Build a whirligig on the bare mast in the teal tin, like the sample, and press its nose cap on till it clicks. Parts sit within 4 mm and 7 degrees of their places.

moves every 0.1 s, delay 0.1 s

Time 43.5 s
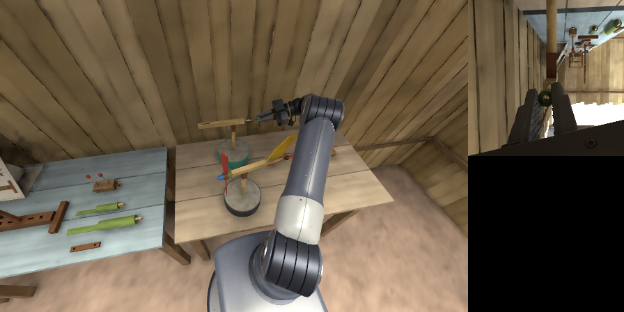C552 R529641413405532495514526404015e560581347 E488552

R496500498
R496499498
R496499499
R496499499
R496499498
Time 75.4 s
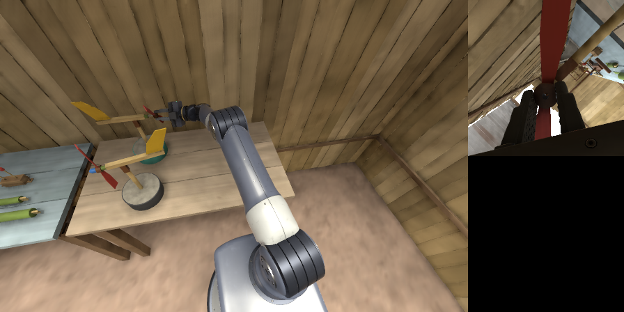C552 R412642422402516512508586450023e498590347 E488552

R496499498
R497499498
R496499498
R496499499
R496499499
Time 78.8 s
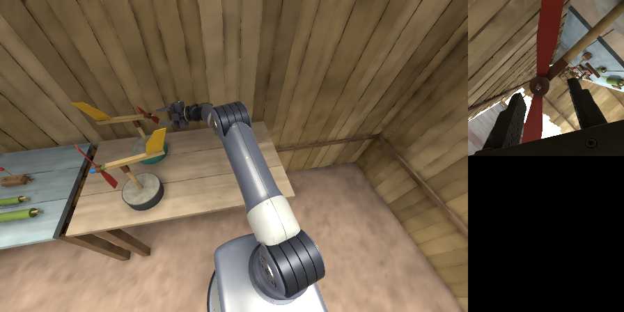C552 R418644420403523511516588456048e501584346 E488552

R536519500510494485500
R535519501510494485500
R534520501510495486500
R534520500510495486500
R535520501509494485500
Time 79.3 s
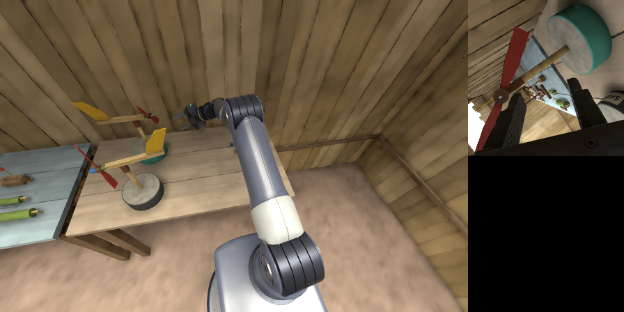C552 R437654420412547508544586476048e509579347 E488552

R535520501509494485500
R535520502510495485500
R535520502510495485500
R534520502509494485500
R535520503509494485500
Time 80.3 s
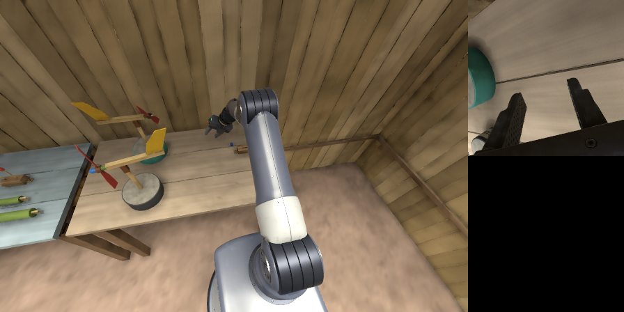C552 R475677422448584515585550517048e518575347 E488552

R533519504508494486500
R533520505509494486500
R534521505509493485500
R530520505509494486500
R527520506509494487500
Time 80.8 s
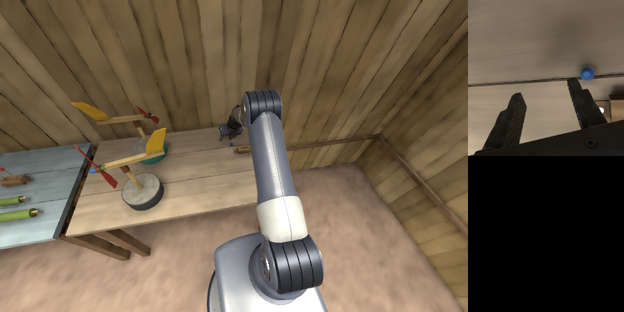C552 R493688425470592524592522534048e520577348 E488552

R520518505507495489500
R514515504505496492500
R507509503503498495500
R503503501502499498500
hold
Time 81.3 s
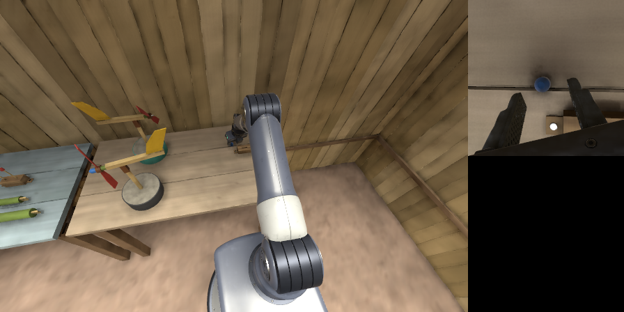C552 R503697428483593532590501543048e520581350 E488552

hold
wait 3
R500500499
hold
hold
R497503501
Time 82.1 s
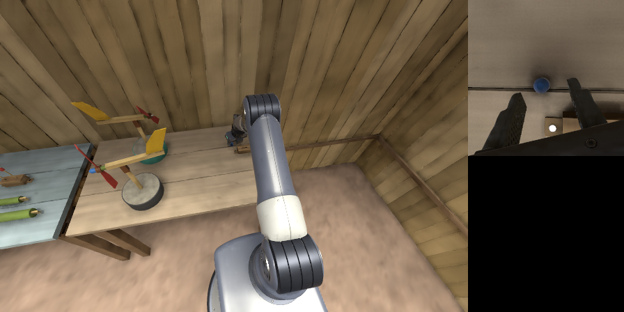C552 R503697428484593533590500543048e520581350 E488552

R495508503500500499500
R495511504
R496510504
R497509503
R498507502
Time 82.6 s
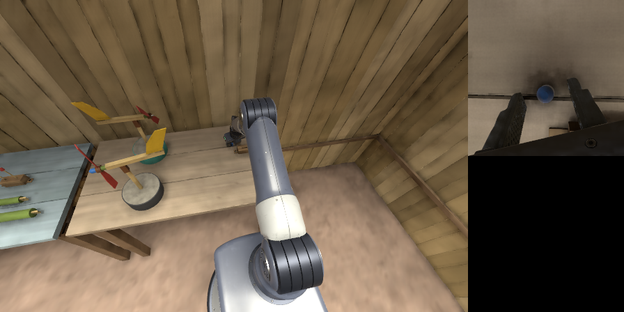C552 R500701430485593533590500543048e519585352 E488552

R500504501
hold
hold
R501500499500501500460
R501500499500501500460
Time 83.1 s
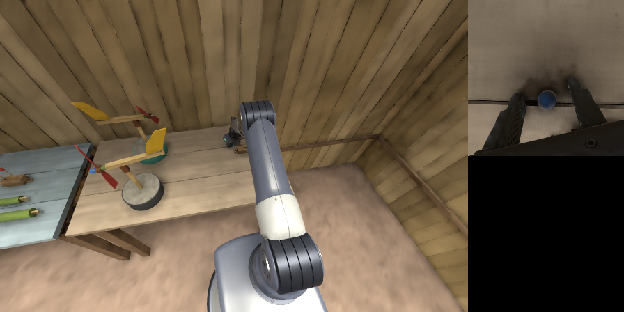C552 R500704430484593533590500543048e518588353 E488552

R500500499500500500460
hold
hold
R500500500500500500460
R500500500500500500464
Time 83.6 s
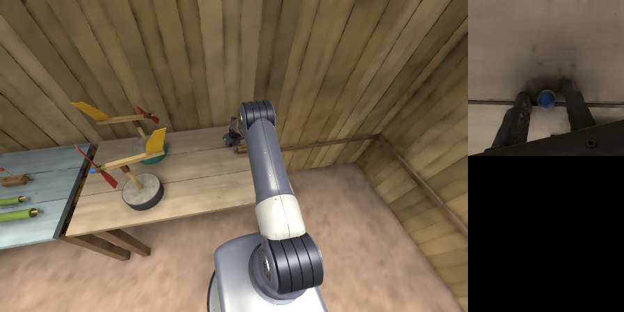C552 R500704430485593533590500543031e518588353 E488552

hold
hold
hold
R500497499
R497484499499500502500
R492470499499500505500
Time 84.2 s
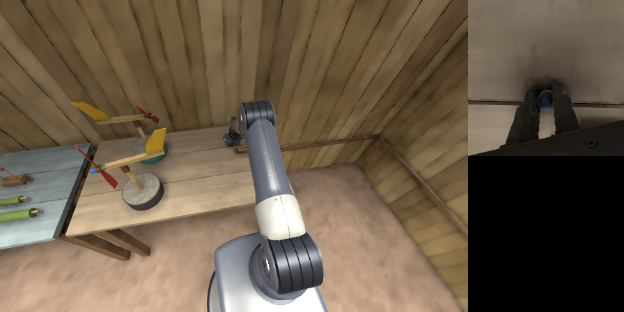C552 R500703430485593533590500543017e518588352 E488552

R482465499498500511500
R471468498496500516500
R464470498496500519500
R461472497497500520500
R461473497497499520500
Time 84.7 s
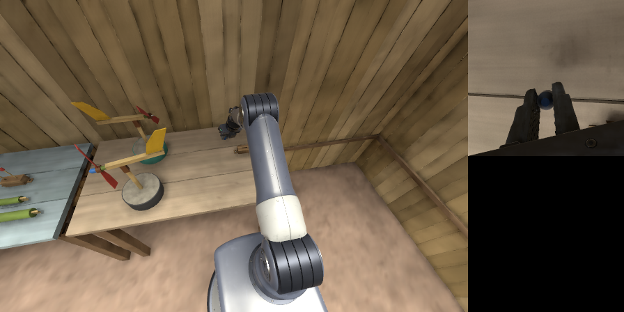C552 R488688430465589528588521542017e519580349 E488552

R461474497497499520500
R462475497497500520500
R462475496497500520500
R462475496497499520500
R463475496497499520500
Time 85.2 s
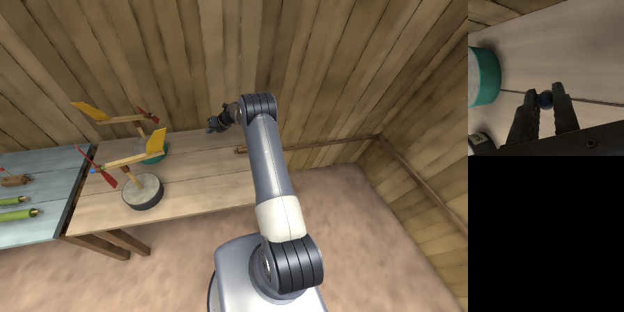C552 R467674429435572524575554540017e517579349 E488552

R463475496498500520500
R464475495498500520500
R465475495498500519500
R465475496498500519500
R465475495498500520500
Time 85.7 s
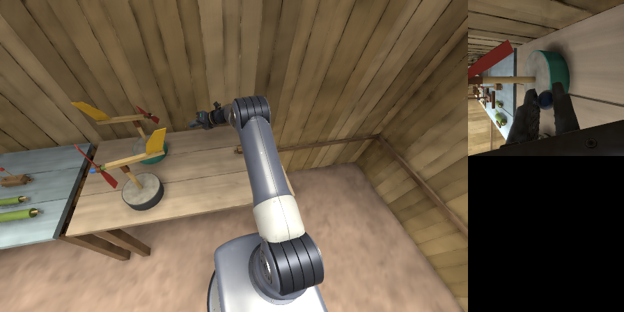C552 R447661427414546521550578537017e513582349 E488552

R465475494498499520500
R466475494498500520500
R467477494498500519500
R468478494498500519500
R469480494498500517500
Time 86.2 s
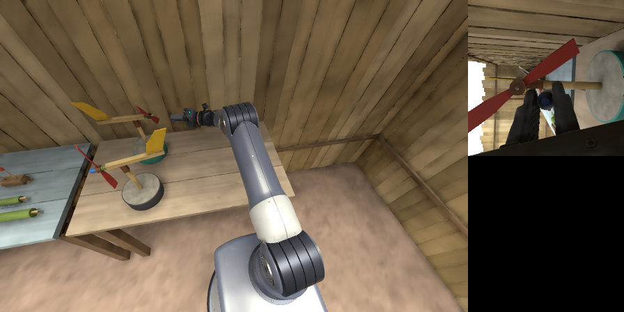C552 R427648425403513520519592533017e505589349 E488552

R474485494499501514500
R481490495500501510500
R490494497500500506500
hold
hold
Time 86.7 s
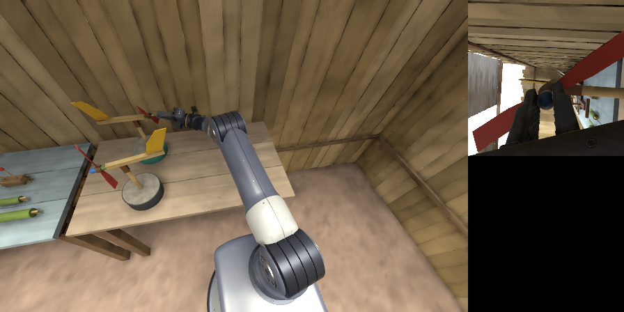C552 R414642423403491521498595532017e498595349 E488552

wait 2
R501499499
R499499498
R497498497
R496498498
R496498498
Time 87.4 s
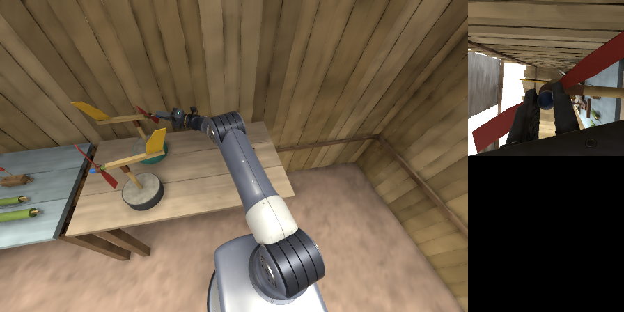C552 R413641423403491520498595532017e497595348 E488552

R497499498
R498499499
R498499499
R498499499
R498499499
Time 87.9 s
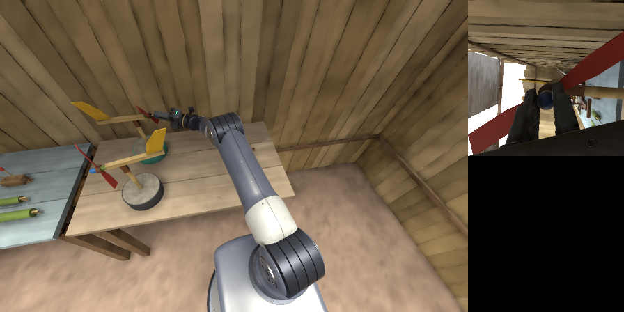C552 R411641422403491520498595532017e496596348 E488552

R498499499
R497499498
R497499498
R498499498
R498499498
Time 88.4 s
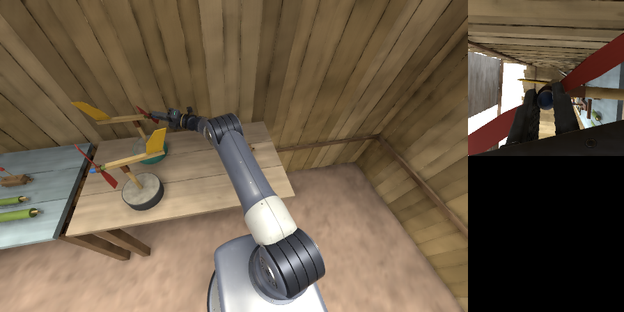C552 R409641422403491520498595532017e495597348 E488552

R498499499
R499499499
R498499498
hold
R501499499
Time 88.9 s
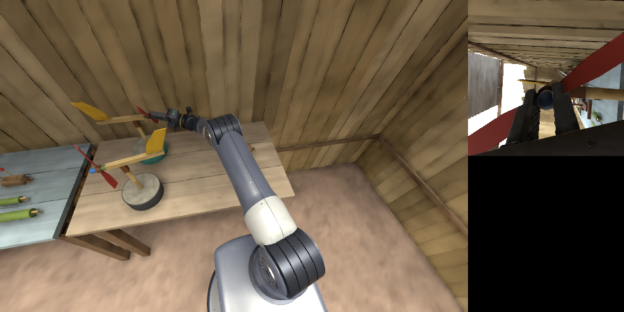C552 R408641422403491521498595532017e495597347 E488552

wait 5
R499499498
R498499498
R497499498
R496499498
R495499498
hold
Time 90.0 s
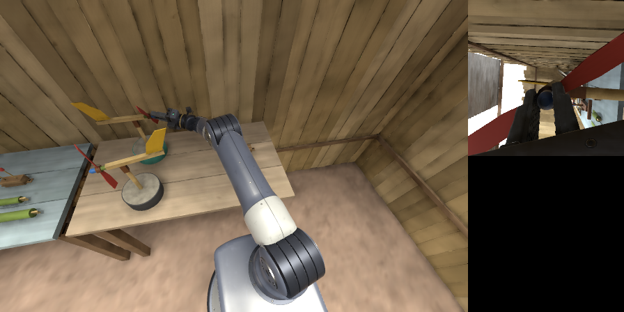C552 R408641422403491521498595532017e494597347 E488552

hold
hold
R498500498
R500500498
R501499499
R502499499
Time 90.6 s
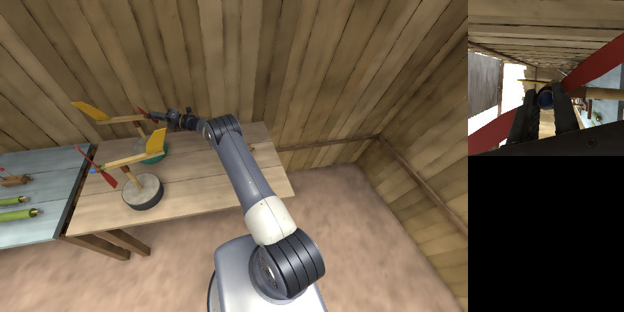C552 R408642422403491521498595532017e494597347 E488552

hold
hold
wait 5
R503499499
hold
R503498500
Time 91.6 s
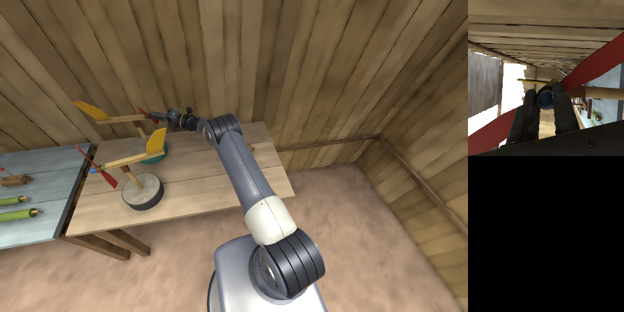C552 R409642422403491521498595532017e495597347 E488552

hold
hold
R503498499500500500517
hold
hold
hold
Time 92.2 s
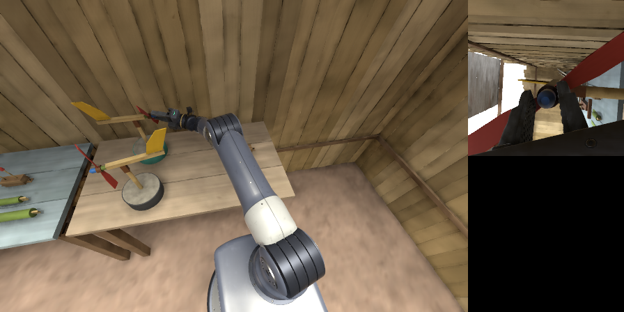C552 R409641422403491520498595532031e495597348 E488552

R504499499
R517500497
R532500495500500500532
R541493499
R541486503
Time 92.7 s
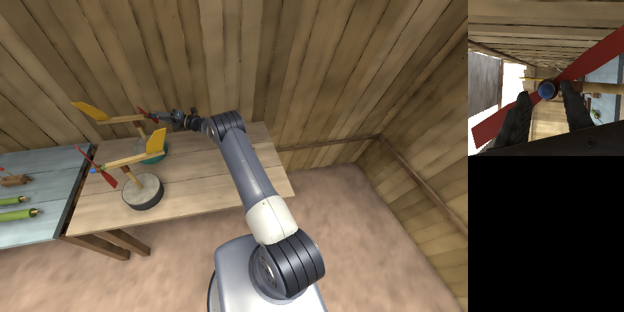C552 R416642421403491521498595532034e499593348 E488552

R535483505
R525486504
R513492502
hold
hold
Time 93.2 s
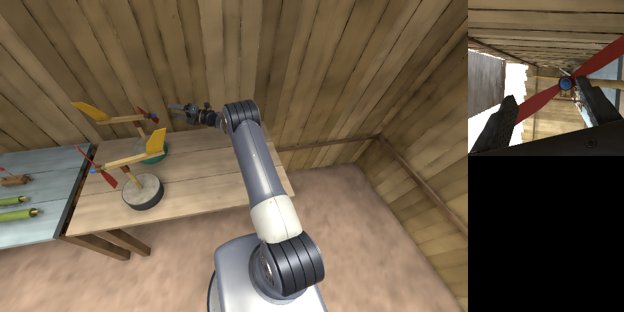C552 R431636423403491520498595532066e507585349 E488552

hold
hold
hold
R500499499
hold
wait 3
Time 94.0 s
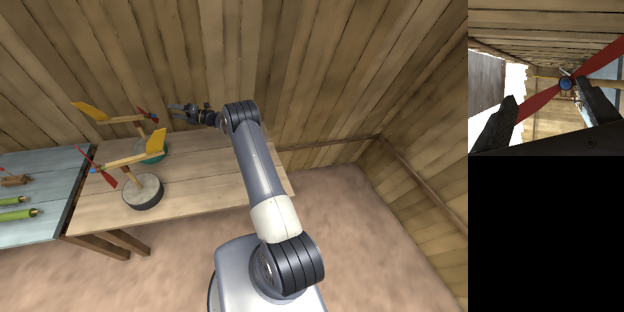C552 R431636423403491520498595532066e507586349 E488552

hold
hold
hold
hold
hold
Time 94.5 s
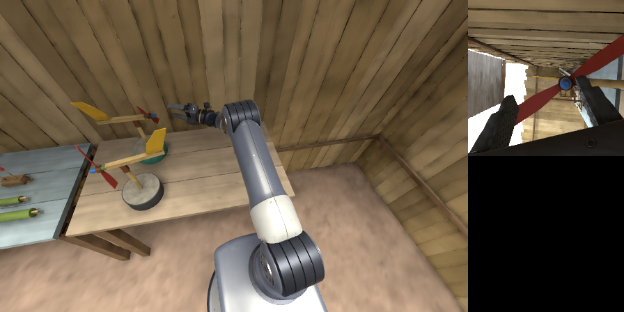C552 R431636423403491520498595532066e507586349 E488552

done
